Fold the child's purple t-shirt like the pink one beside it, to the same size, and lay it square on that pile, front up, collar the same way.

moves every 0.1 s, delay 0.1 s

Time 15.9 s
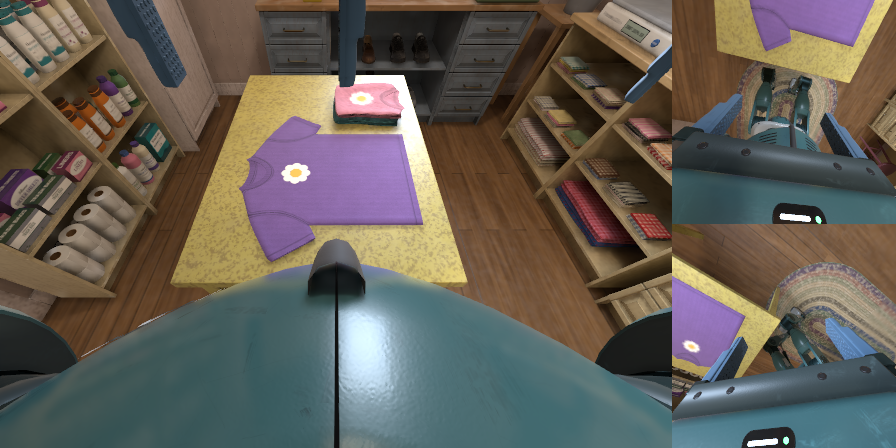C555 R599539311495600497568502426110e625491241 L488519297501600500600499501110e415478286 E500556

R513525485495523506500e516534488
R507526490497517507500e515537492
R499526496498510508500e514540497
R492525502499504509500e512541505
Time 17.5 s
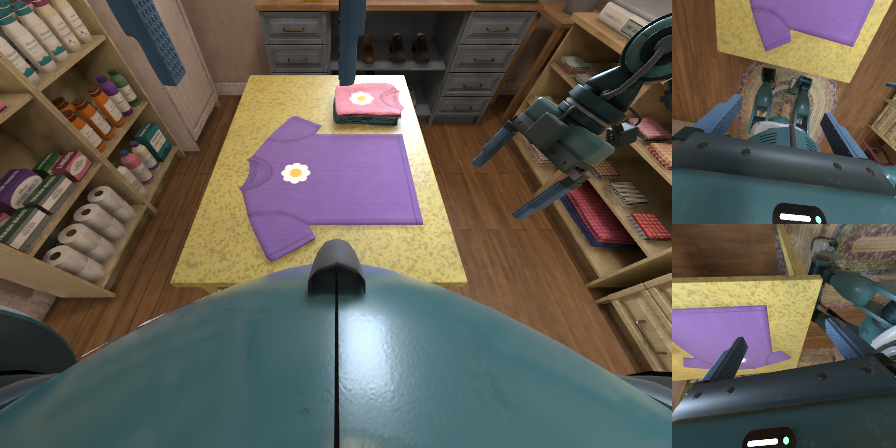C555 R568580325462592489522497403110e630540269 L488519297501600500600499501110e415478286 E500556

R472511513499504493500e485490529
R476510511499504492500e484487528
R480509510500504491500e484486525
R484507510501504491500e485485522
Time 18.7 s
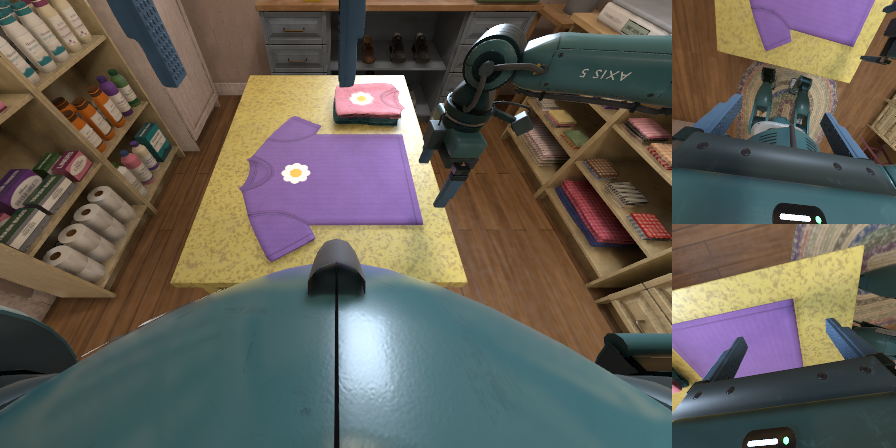C555 R549589339495600497502497400110e611522296 L488519297501600500600499501110e415478286 E500556

R501501503502501497500e495494503
R501500502
hold
hold
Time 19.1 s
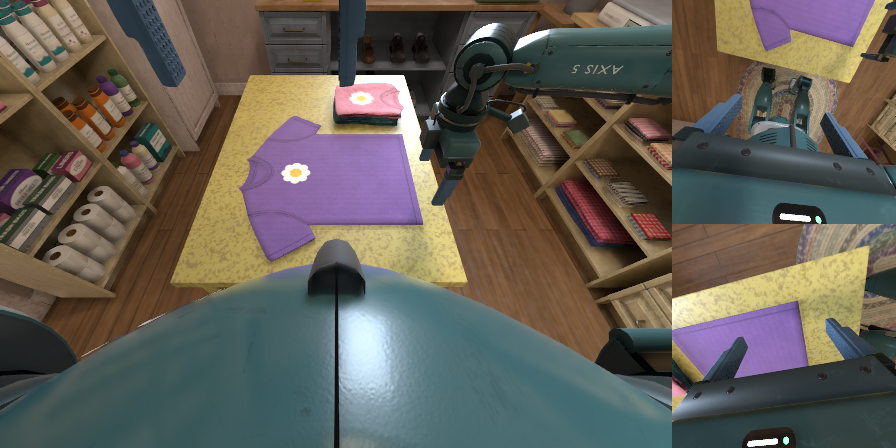C555 R549590340500600500500500400110e609519297 L488519297501600500600499501110e415478286 E500556

R500501500500500500497 L499505501500497500497
R500502500500500500494 L497511503500493500494
R500503500 L495515504500491500500
R500504500500500500496 L495516505500490500496
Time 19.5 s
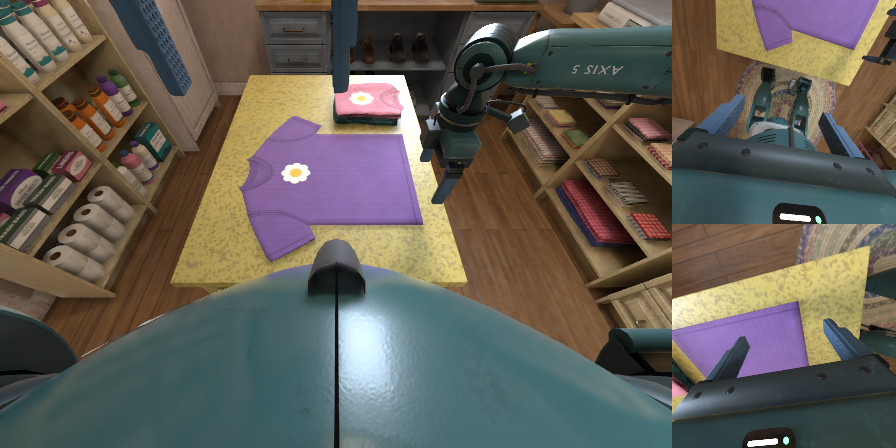C555 R549590340500600500500500400104e609519297 L487521298501600500600499506104e414479287 E500556

R500504500 L495517504500489500500
R500504500500500500495 L494519505500489500495e494502499
R500504500 L493521506500488500500e494502499
R500505500500500500495 L494522506500486500495e494504500
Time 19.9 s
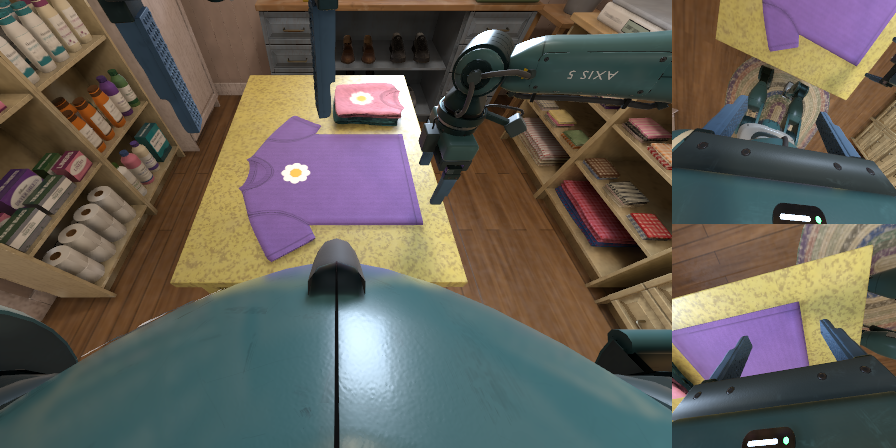C555 R549592340500600500500500400095e609520297 L485529300501600500598499522095e411480287 E500556

R500505500 L494523506500486500500e494506501
R500505500500500500494 L493524506500485500494e494506501
R500505500 L492525506500484500500e494505501
R500505500500500500494 L492526507500484500494e495505502
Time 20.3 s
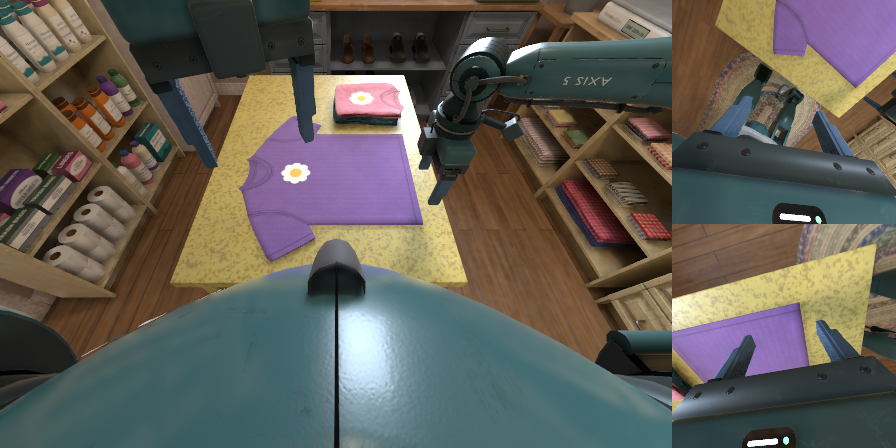C555 R549594340500600500500500400084e608521298 L482539303501600500590499543084e408483287 E500556

R500505500 L492527508500484500500e495506502
R500506500500500500494 L492527507500484500494
R500506500 L492527507500483500500
R499505500500500500494 L492527507500483500494
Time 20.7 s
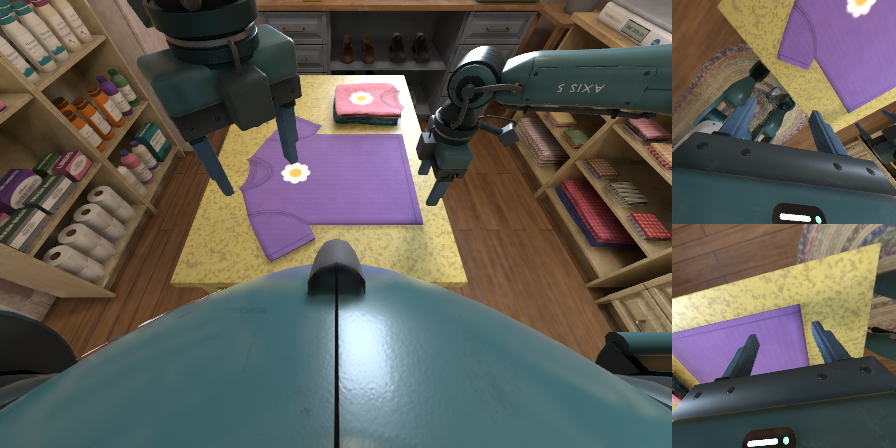C555 R549596340500600500500500400072e608522298 L479551306501600500576499565072e406485288 E500556

R499505500 L492527507501483500500
R500506500500500500495 L491527507501483500495
R500506500 L492526507500484500500e500504504
R500505501500500500494 L492526507500484500494
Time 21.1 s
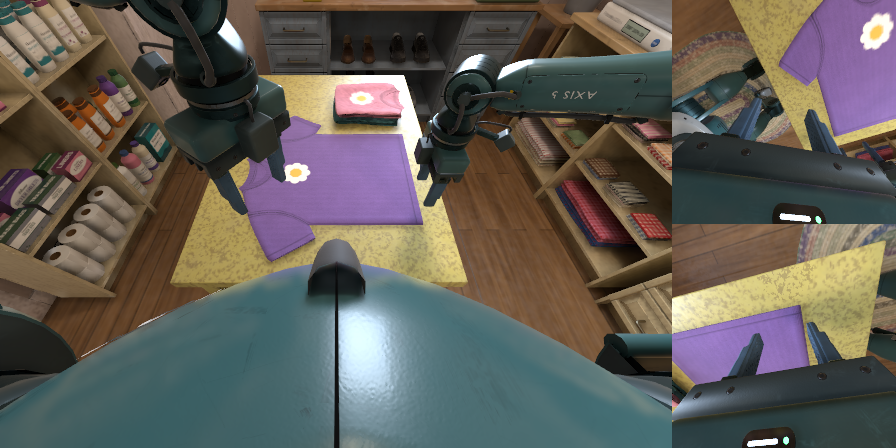C555 R549599340500600500500500400061e608523298 L475564310501600500556499583061e405489290 E500556

R500505501 L493526507500484501500
R500505500500500500496 L493525507500485500496
R500505499 L493523506500486500500
R500505499500500500495 L493522505500486500495
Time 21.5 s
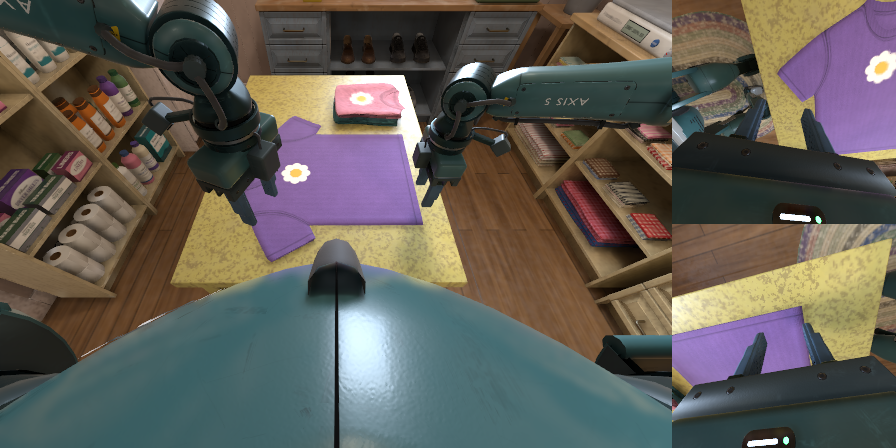C555 R549601340500600500500500400051e608524299 L472576313500600500535500594051e405492293 E500556

R501504500 L494521506500487500500
R500504501500500500497 L495519506500489500497
R500504500 L495517505501490500500e496515506
R500503500501500500497 L495516504501490500497e492520506
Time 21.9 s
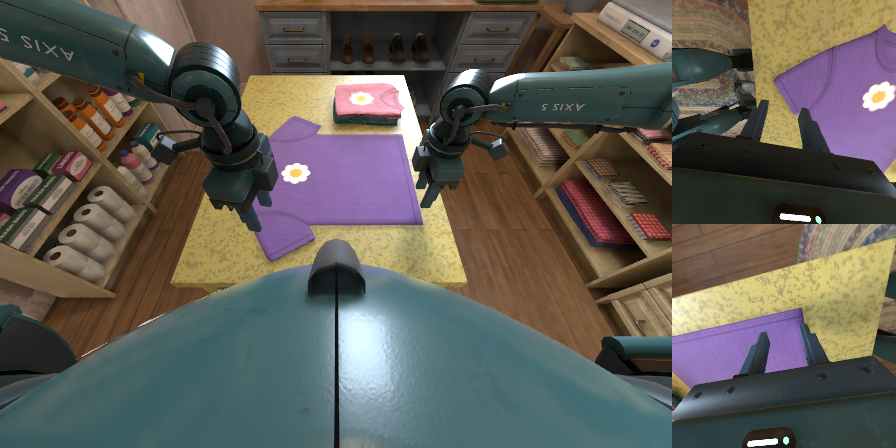C555 R549603340500600500500500400043e607525299 L469585315500600499515500599043e405496295 E500556

R500503500 L495515503500491500500e495515505
R500503500 L497512503500492500500
L498507502
L499502501
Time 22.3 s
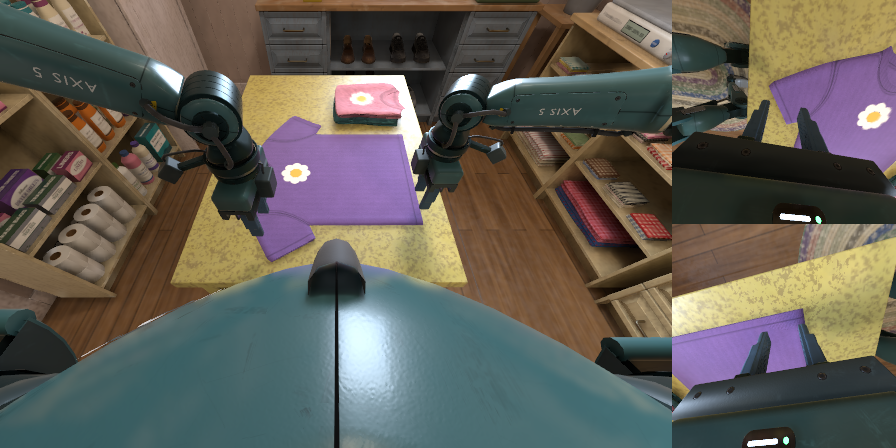C555 R549605340500600501500501400040e608526299 L467592317500600500501500600040e403502298 E500556

hold
hold
R500502500 L501505500
R499505499 L501510500e499512505
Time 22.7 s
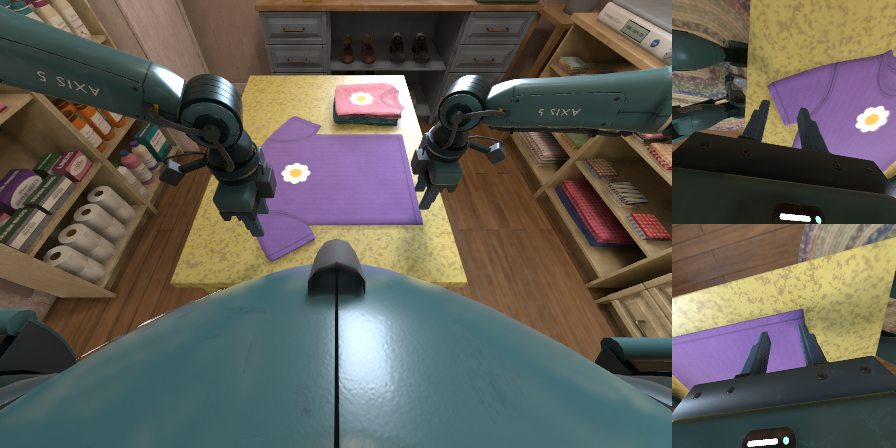C555 R549605340500600501500501400040e607526299 L467593317500600500500500600040e403502298 E500556

R499507499 L501514500e497518506
R499508500 L500517500e500516506
R499509500 L501519500
R499509499 L502520500
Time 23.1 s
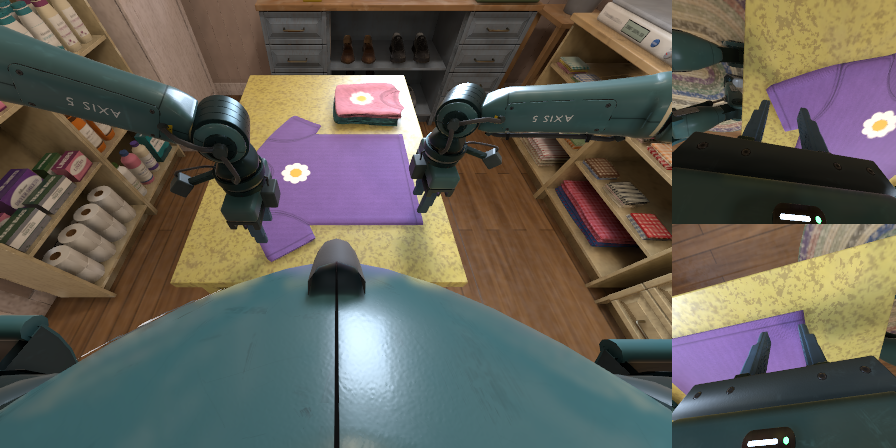C555 R549608340500600501500501400040e607527300 L467599317500600500500500600040e403508300 E500556

R499509499 L502521500e502517507
R499510500 L501520500e500522506
R499509500 L500519500e501518505
R499508500 L501517500
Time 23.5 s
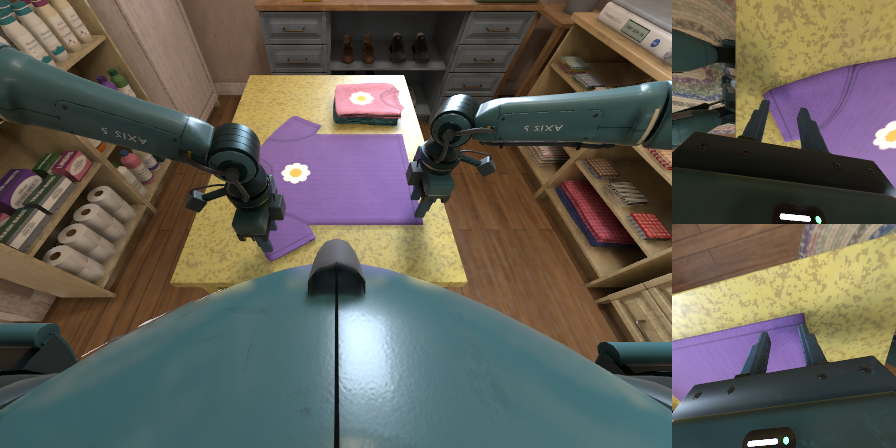C555 R548612340500600500500500400040e606529300 L467608317500600500500500600040e404515303 E500556

R499507499 L501515500
R499506499 L501512500
L500506500
L500502500
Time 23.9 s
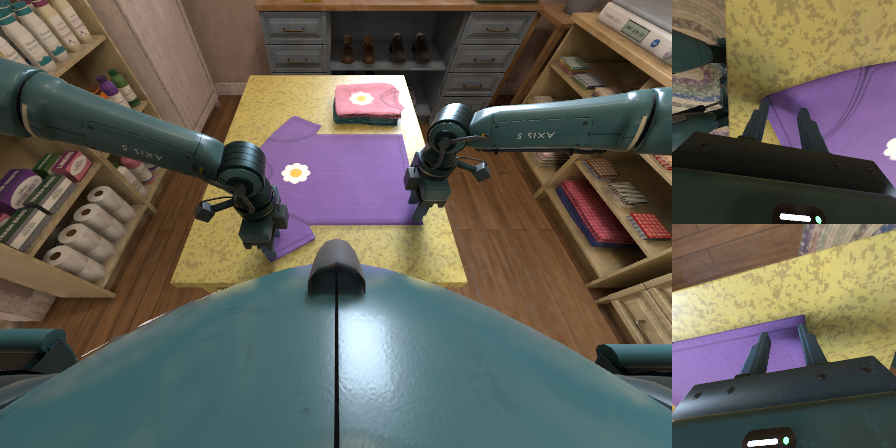C555 R548615339500600500500500400040e606531301 L468615317500600500500500600040e405520305 E500556

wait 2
R500501500 L500501500
R500503500 L500502500
R500504500 L500503501
R500504500 L500504501
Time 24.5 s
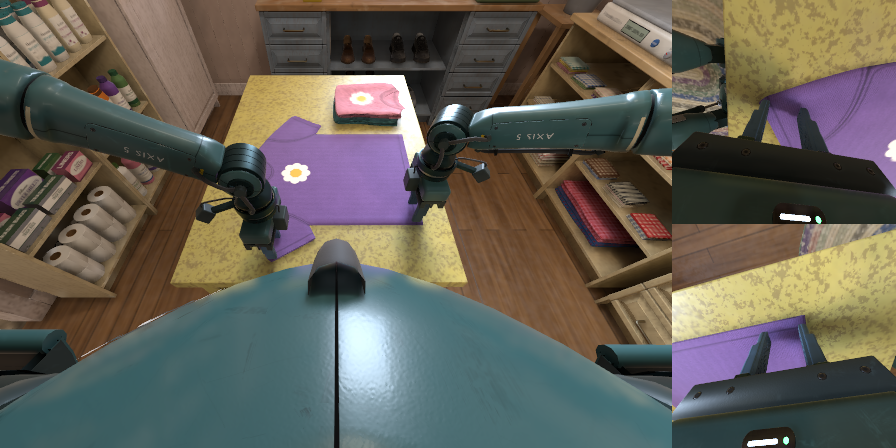C555 R548616339500600501500501400040e605531301 L468615317500600500500500600040e406520305 E500556

R500504500 L500504500
R500504500 L500503500e496508499
Le496508499
hold
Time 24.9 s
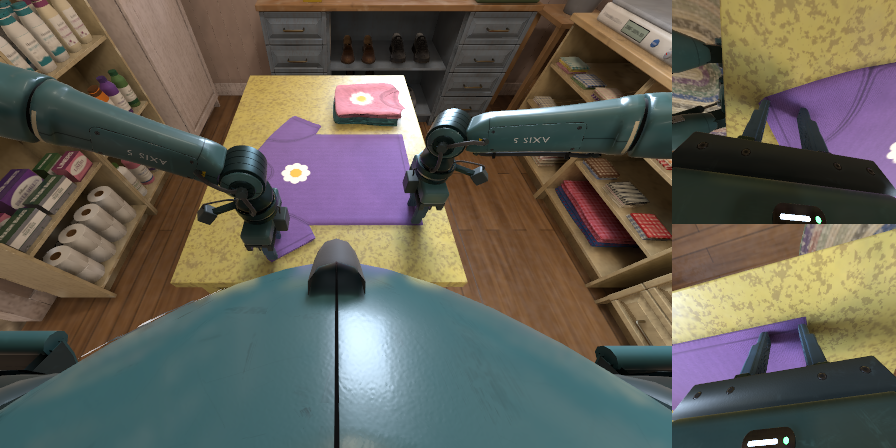C555 R548617340500600501500501400040e605532302 L468616318500600500500500600040e405522306 E500556

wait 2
R500501500
R500502500
hold
R500502500499500500496 L500502500500500500496
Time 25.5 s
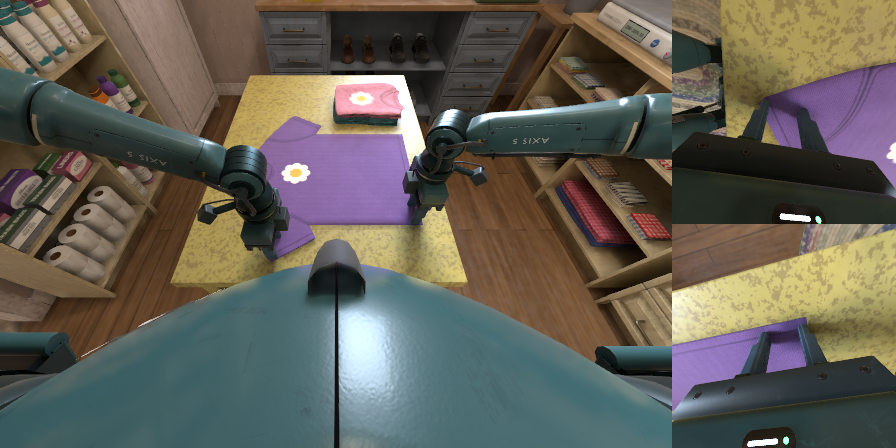C555 R548618340500600501500501400040e605532302 L468616318500600500500500600040e405523305 E500556

hold
hold
L500502500500500500497
hold
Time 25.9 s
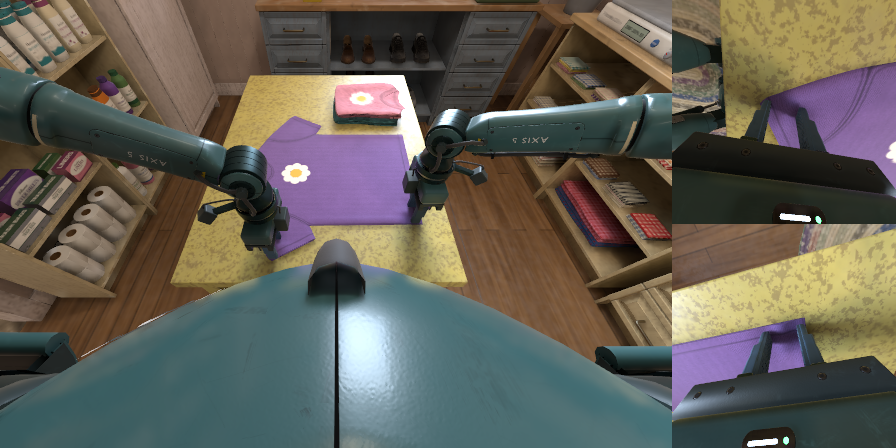C555 R548618340500600500500500400036e605532302 L468616318500600500500500600033e405523305 E500556

hold
L499502500
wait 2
L499502500499499500503
hold
L499502500500500500500
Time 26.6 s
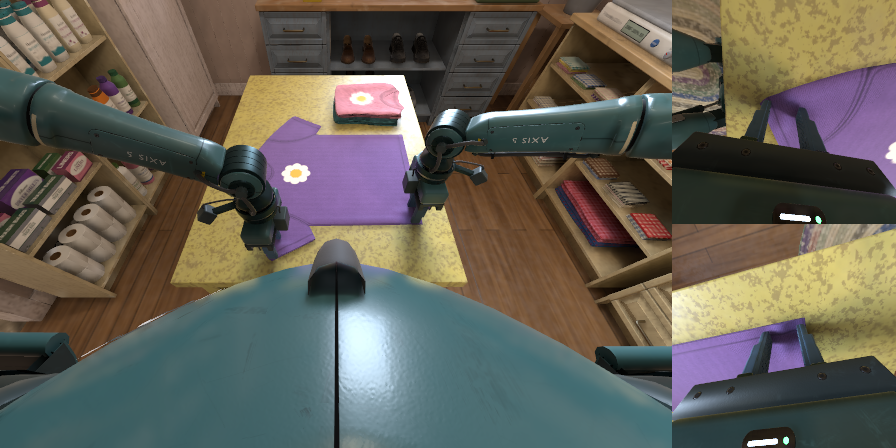C555 R548618340500600500500500400036e605532302 L468616318501600500500500600036e405523305 E500556

L499502500500500500497
hold
L500502501500500501490
hold
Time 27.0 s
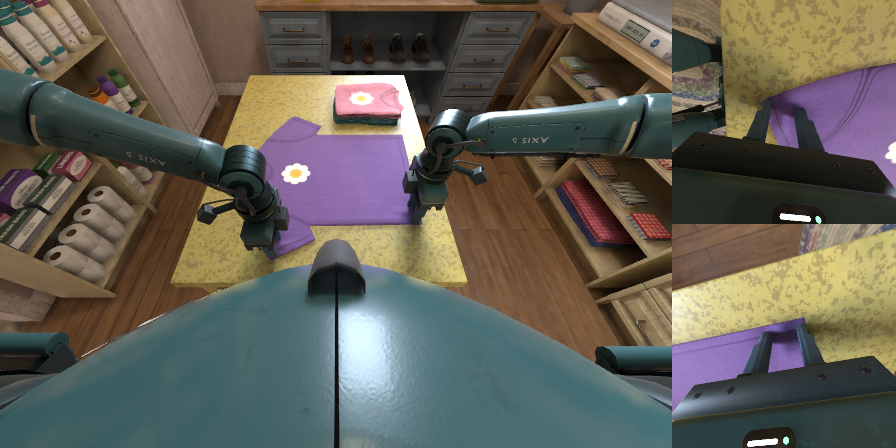C555 R548618340500600500500500400036e605532302 L468616318501600500500500600029e404523305 E500556

L499502500500500500510
hold
hold
hold
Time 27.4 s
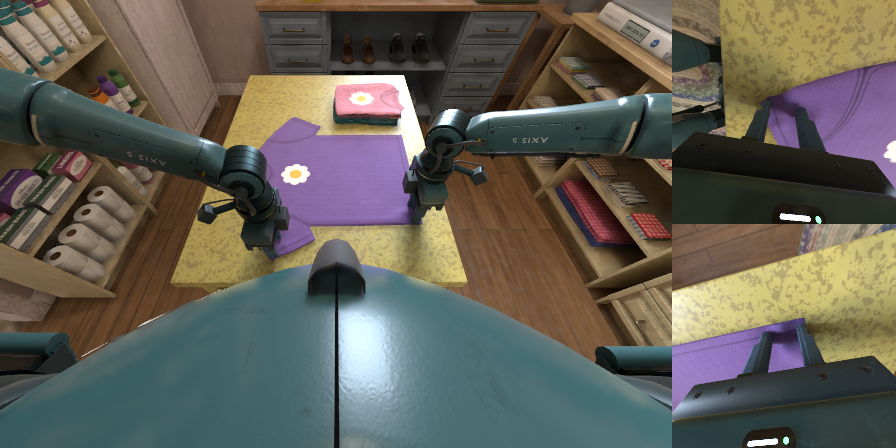C555 R548618340500600500500500400036e605532302 L468616318500600500500500600036e405523305 E500556

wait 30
R500502500500500500495 L499502500500500500495
hold
hold
hold
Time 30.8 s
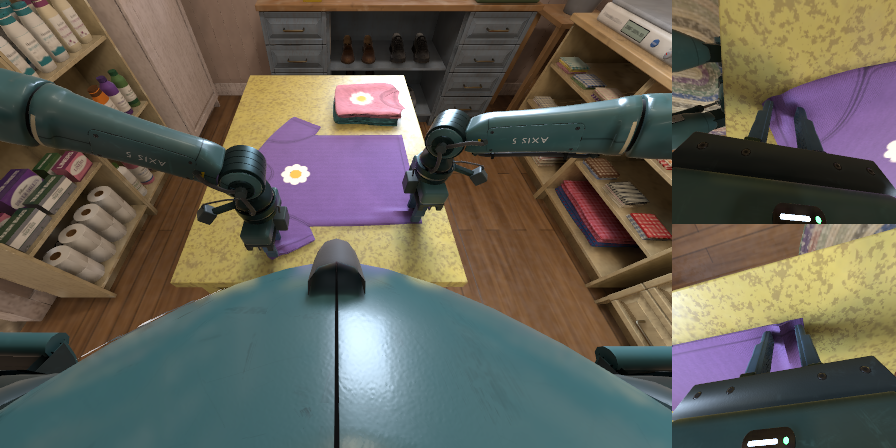C555 R548618340500600500500500400031e605532302 L468616318501600500500500600031e405523305 E500556

R500502500500500500495 L500502500499500501496
hold
L499502500500500500497
hold
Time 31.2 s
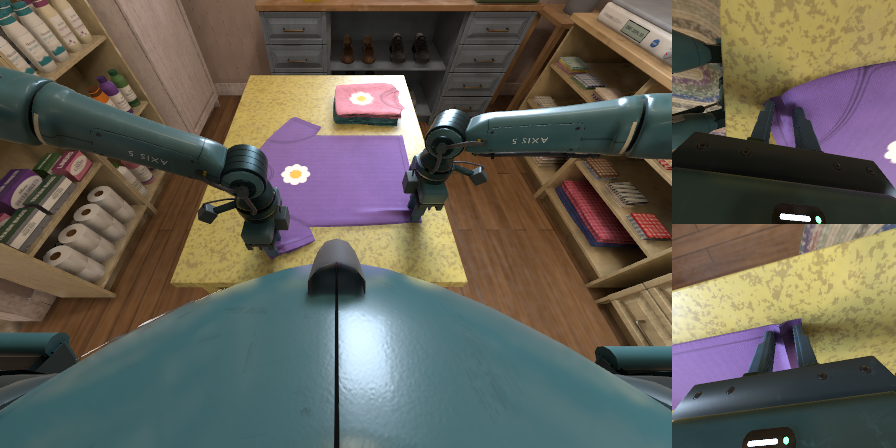C555 R548618340500600501500501400026e605532302 L468616318500600500500500600024e405523306 E500556

hold
R501502500499500500496 L499502500500500500497
hold
R500502500500500500497
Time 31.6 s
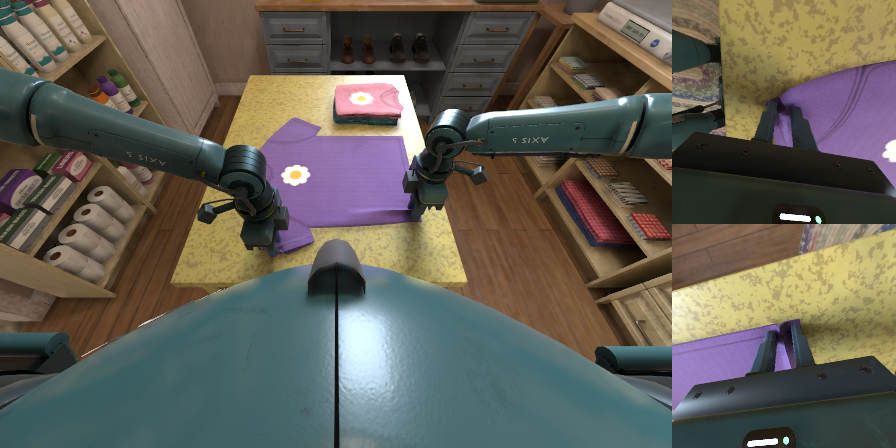C555 R548618340500600500500500400022e605532302 L468616318501600500500500600021e405523305 E500556

hold
hold
R500502499500500500497 L499502500500499501496
hold
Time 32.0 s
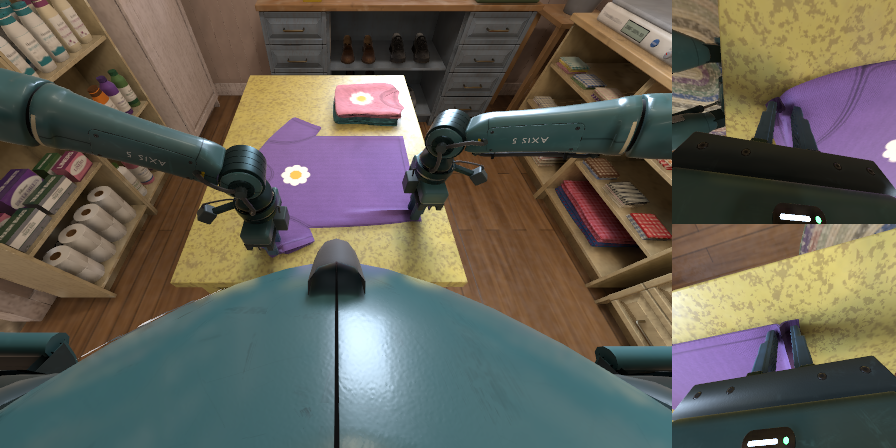C555 R548618340500600501500501400017e605532302 L468616318501600500500500600018e405523305 E500556

hold
hold
R501502500499500500496 L500502499499500500495
hold
L499502500500500500500
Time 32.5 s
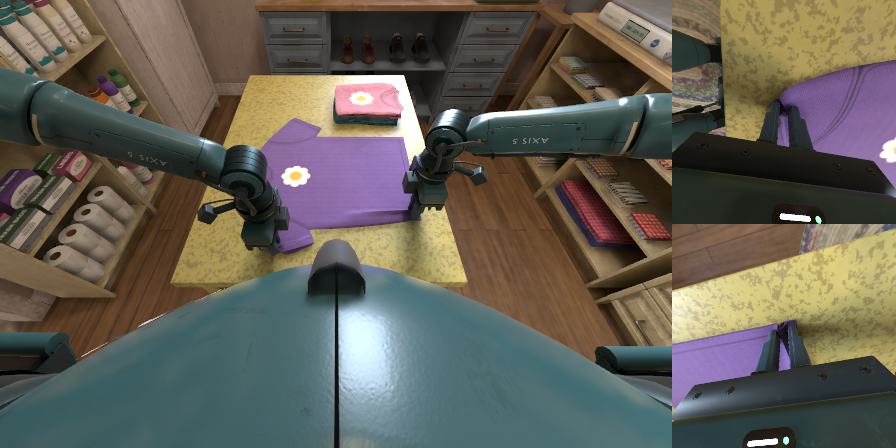C555 R548618340500600501500501400013e605532302 L468616318500600500500500600013e405523305 E500556

hold
hold
R500502500500501499493 L500502500500500500493
R500502500500501499493 L500502500500500500493
hold
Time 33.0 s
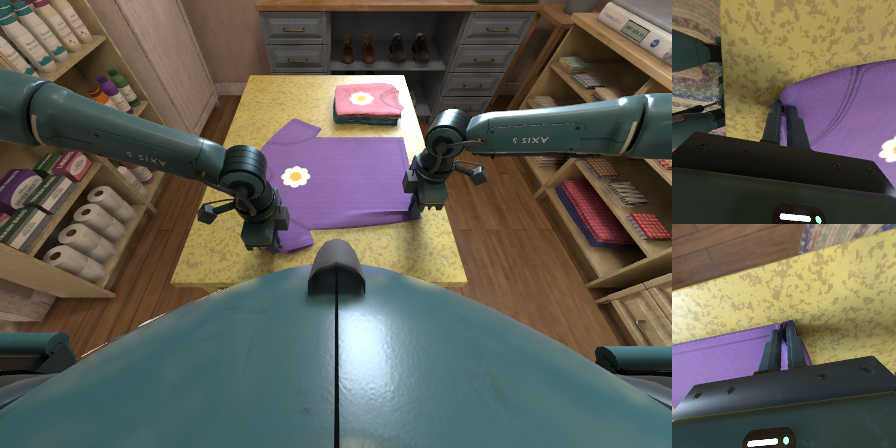C555 R548618340500600501500501400005e605532302 L468616318500600500500500600005e405523305 E500556

hold
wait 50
R500500499 L499497500
R500498500 L499492500
R500496500 L500487501
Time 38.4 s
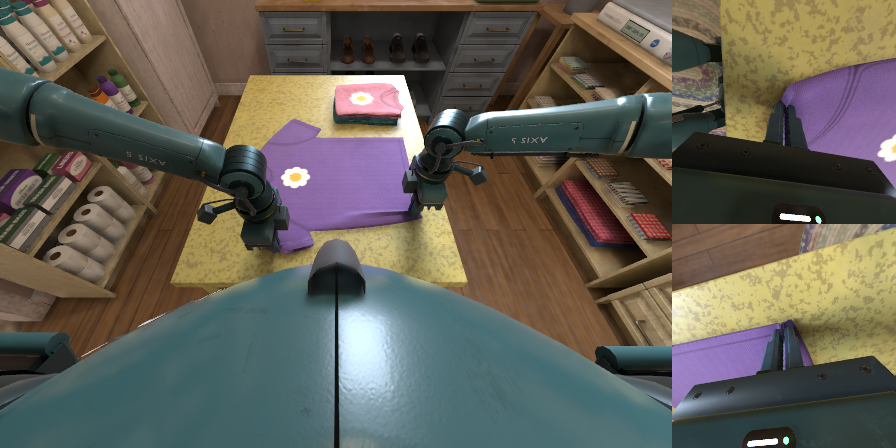C555 R548617340501600500500500400005e605532302 L468616318500600500500500600004e404523305 E500556

R500494500 L500484501
R500493500 L500482502
R500493499501499500500 L500481502
R500492498502499500500e502491498 L500480502501500500500
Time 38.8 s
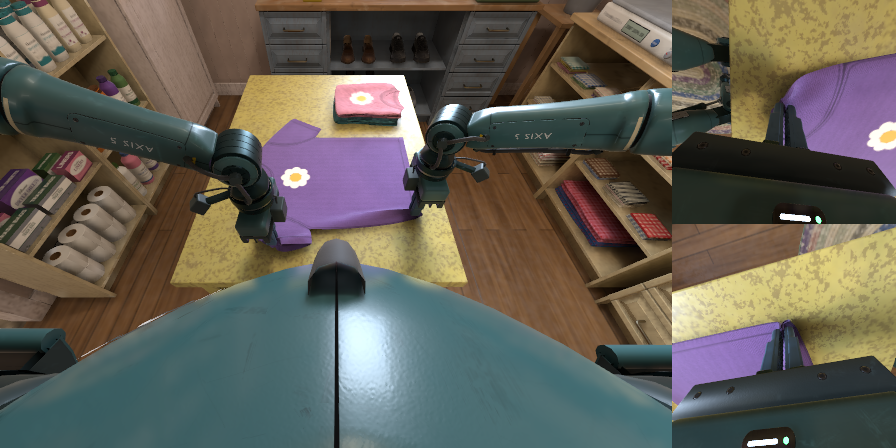C555 R548615339500600500500500400005e605531301 L468609318500600500500500600004e403519303 E500556

R500491497502500500500e503492497 L500478503503500501500e497485495
R500490496503500500500e505494496 L500477503503500501500e499484495
R500489495503500500500 L500477502503500500500e498487494
R500488494503500500500 L500477502503500500500e496487493
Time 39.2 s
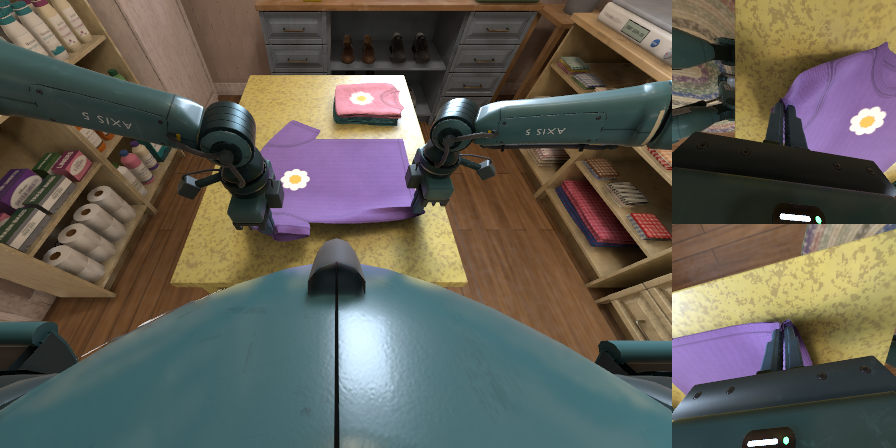C555 R548611338500600504500504400005e607528300 L468599319500600503500497600004e402513301 E500556

R500486494503500500500 L500477501503500500500
R501485494503500500500 L500477501503500500500
R501484494 L500477501502500500500
R501485494502500500500 L500479500502500500500
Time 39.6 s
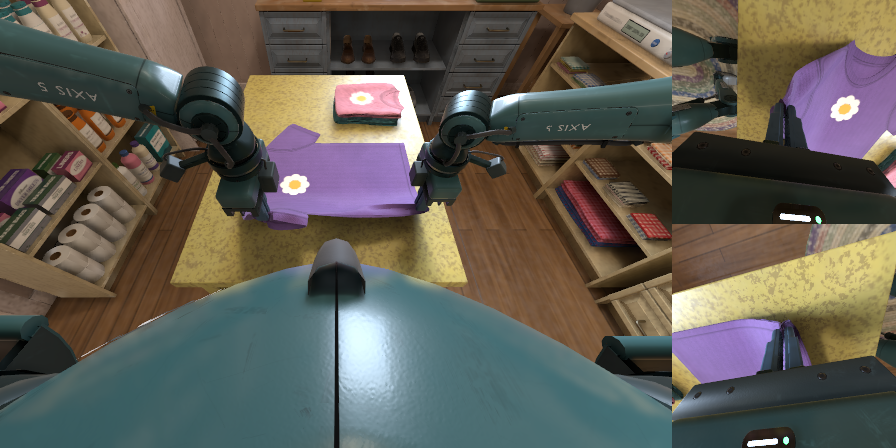C555 R548605336500600509500509400005e610525297 L468588320500600509500491600004e400508298 E500556

R501486494502500500500 L501481500502500500500
R501487494502500500500 L501482501502500500500
R500488495502500500500 L501484501502500500500
R500488497502500500500 L500486500502500500500
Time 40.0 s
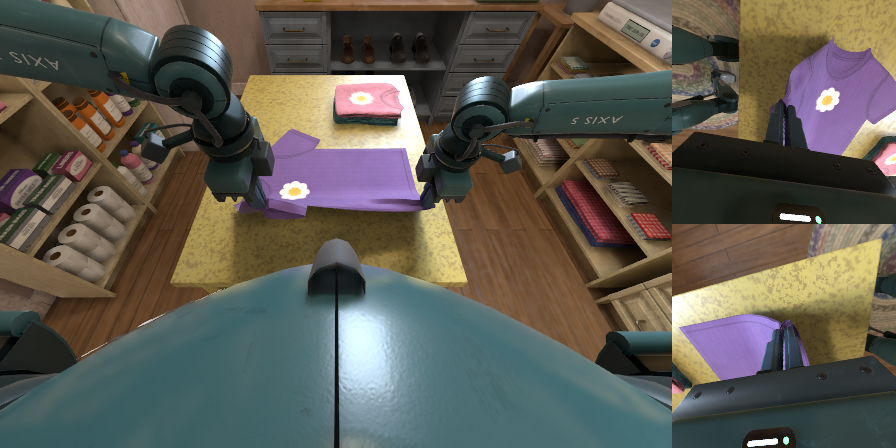C555 R548598333500599512500512401005e612522294 L468579320500599512500488599004e398504295 E500556

R501490497 L500489500
L500494500
R500499500 L500498500
hold
